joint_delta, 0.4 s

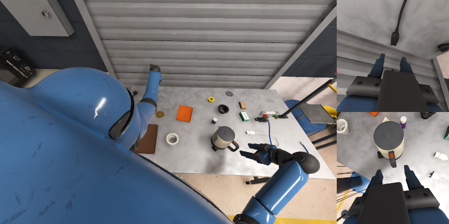R joints 3 15 105 37 -109 -65, 530 -114 1009, 13 56 -82, 97 -22 0, 62. L joints 40 43 52 -7 -66 -166, 600 683 961, 29 39 -87, -80 60 0, 46. Torso joints 744. Base. Head 43 54. Camera 84 50 1660, 42 40 -81, 68 -73 0

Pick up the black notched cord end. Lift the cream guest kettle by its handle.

R500504506502492506500 L500498515501487499500 T457 B500500500 E499500
